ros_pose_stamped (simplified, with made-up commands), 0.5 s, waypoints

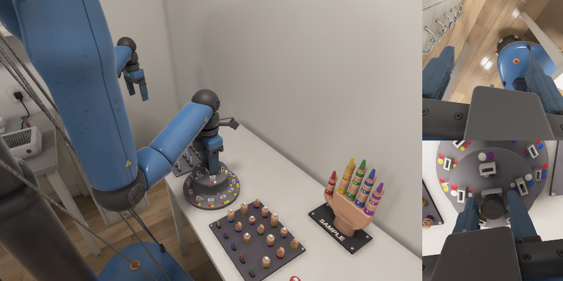R 361 -142 108, -1 0 -100, 21 98 0, 39. L 444 425 157, 0 0 -100, 9 -100 0, 94. Base. Camera -40 -596 634, 55 60 -58, 71 -70 -5
right_pose: {position: {x: 0.3614, y: -0.1416, z: 0.1078}, orientation: {x: -0.107, y: -0.994, z: 0.001, w: 0.003}}
right_gripper: {position: 0.0387}
left_pose: {position: {x: 0.4439, y: 0.4251, z: 0.1571}, orientation: {x: -0.999, y: -0.043, z: 0.000, w: 0.001}}
left_gripper: {position: 0.0937}
base: {forward: 0.0000, left: 0.0000, turn_left: 0.000}

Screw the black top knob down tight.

right_pose: {position: {x: 0.3618, y: -0.1419, z: 0.1085}, orientation: {x: -0.031, y: -1.000, z: 0.000, w: -0.001}}
right_gripper: {position: 0.0000}
left_pose: {position: {x: 0.4439, y: 0.4250, z: 0.1571}, orientation: {x: -0.999, y: -0.043, z: 0.000, w: 0.002}}
left_gripper: {position: 0.0940}
base: {forward: -0.0001, left: 0.0000, turn_left: 0.000}
